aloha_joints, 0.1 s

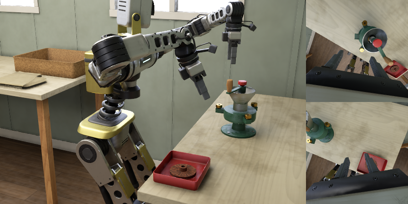R joints 129 55 -104 130 101 -72 -135, 379 -141 1064, 36 21 -91, 50 -86 0, 46. L joints 118 55 -90 102 111 -109 -112, 403 259 1105, 0 0 -100, 31 -95 0, 80. Torso joints 374. Base. Camera 637 -1287 1425, -34 88 -32, 93 36 0
[2.051, 0.962, -1.564, 1.779, 1.934, -1.897, -1.946, 0.73, 2.249, 0.961, -1.814, 2.267, 1.766, -1.257, -2.363, 0.42, 0.374, 0.000, 0.000, 0.000]

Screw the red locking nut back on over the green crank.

[2.061, 0.991, -1.556, 1.794, 1.942, -1.920, -1.940, 0.73, 2.249, 0.960, -1.814, 2.267, 1.765, -1.257, -2.362, 0.42, 0.374, 0.000, 0.000, 0.000]
